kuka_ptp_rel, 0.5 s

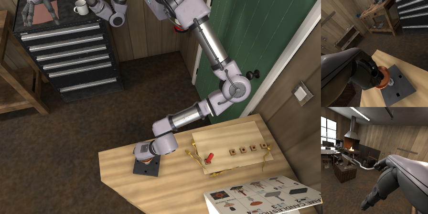R joints 17 5 135 38 -90 12, 503 -147 538, 22 52 -83, 88 26 40, 96, tips 15 -12 123, 26 105 124, 5 106 125, -16 106 122, -40 102 103. L joints -32 51 102 70 -34 -39, 301 455 162, -1 1 -100, -84 54 1, 21, tips 16 -29 124, 22 -65 125, 5 -64 124, -12 -43 56, -28 -40 51. Torso joints 754. Base. Camera 354 775 1100, -21 -48 -85, -91 42 -1

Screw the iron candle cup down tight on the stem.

L: PTP_REL {A1 21.87, A2 -6.30, A3 -16.09, A4 9.04, A5 -45.33, A6 -54.96}
L: GRIP(6.1)
L: SET_thumb({thumb_x -0.2, thumb_y -1.5, thumb_z -0.7})
L: SET_index({index_x 0.0, index_y 2.6, index_z -1.0})
L: SET_middle({middle_x 0.0, middle_y 1.1, middle_z 0.1})
